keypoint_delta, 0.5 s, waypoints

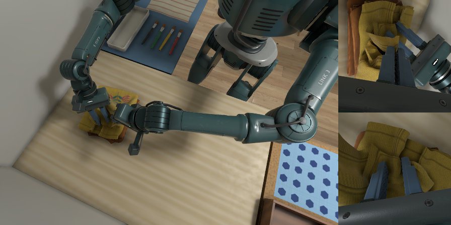R -241 608 216, 15 89 -44, -94 0 -33, 22. L -165 535 191, -69 69 23, -65 -73 21, 3. Base. Camera 684, 1 93 38, 100 -1 0

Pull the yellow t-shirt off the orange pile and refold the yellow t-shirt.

R499504502501501500501501500 L500500500503503499497497501 B500500500
